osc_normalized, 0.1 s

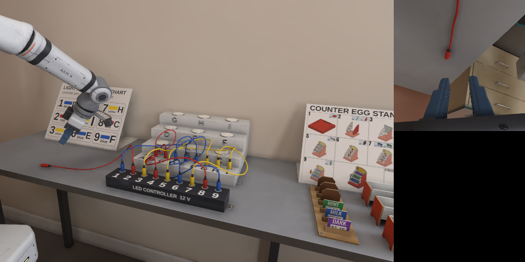R 154 431 134, -61 10 -78, 13 -97 -23, 25. Base. Camera 584 -418 427, 4 96 -29, 100 -3 3

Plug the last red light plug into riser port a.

[-0.104, 0.050, -0.075, -0.068, 0.115, -0.084, 0.55, 0.000, 0.000, 0.000]
